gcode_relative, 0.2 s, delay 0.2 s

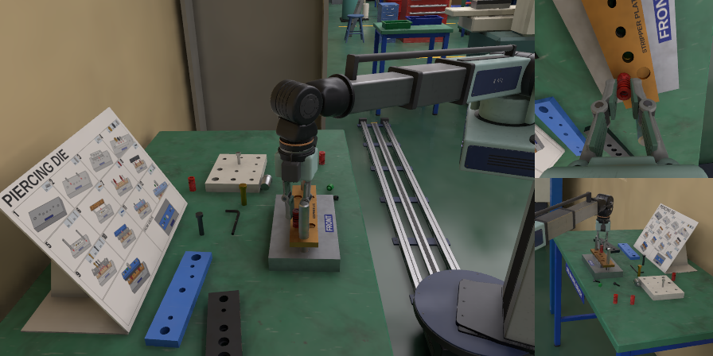R 439 677 99, 0 0 -100, -100 -9 0, 16. Base. Camera 175 1352 556, 39 -80 -46, -91 -42 -4

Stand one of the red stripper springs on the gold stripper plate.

G91 G1 X0.0 Y-0.1 Z-0.7 A0.0 B0.0 C0.0 S9.8
